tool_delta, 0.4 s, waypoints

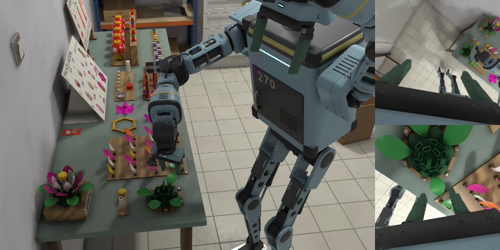R -64 994 1091, 7 98 18, -92 0 39, 48. L 182 372 757, -18 98 -11, -52 0 85, 110. Base. Camera 1084, 0 59 81, 100 0 0

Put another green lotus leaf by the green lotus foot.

R481501404500500500500 L500500500
